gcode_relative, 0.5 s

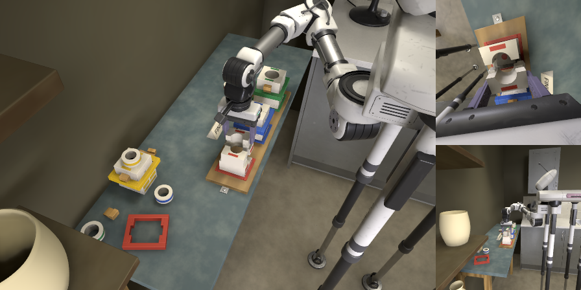R 529 63 111, -6 0 -100, 100 1 -6, 70. Base. Camera 312 718 830, 27 -61 -74, -92 -40 0

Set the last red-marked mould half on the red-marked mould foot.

G91 G1 X-1.9 Y4.5 Z-11.7 A0.4 B0.2 C0.0 S59.6
